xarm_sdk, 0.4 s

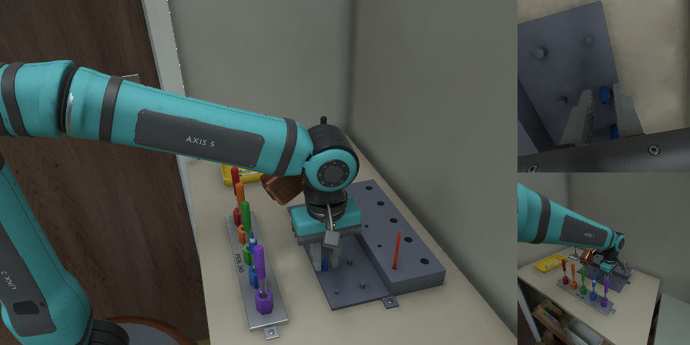R 551 -58 31, 0 0 -100, -100 1 0, 22. Camera 363 -569 597, 13 82 -56, 97 -21 -8
arm.set_servo_cartesian([551.2, -57.8, 30.5, -179.8, 0.0, -90.6])
arm.set_gripper_position(167)

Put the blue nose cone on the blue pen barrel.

arm.set_servo_cartesian([551.0, -57.5, 22.3, -179.9, 0.0, -90.3])
